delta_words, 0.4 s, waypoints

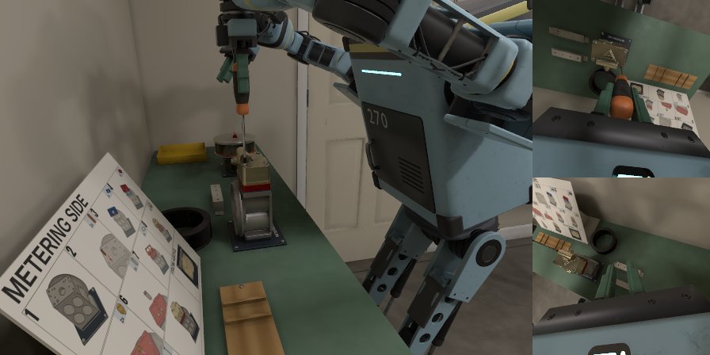R -122 64 1013, -46 77 -45, -70 0 71, 20. L -52 63 716, -1 100 1, 22 1 -97, 29. Base. Camera 1276, -1 35 94, 100 3 0

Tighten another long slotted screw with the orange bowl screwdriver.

R right 0 tipaway 0 L up 7 away 1 ccw 23 close 18 B500500500
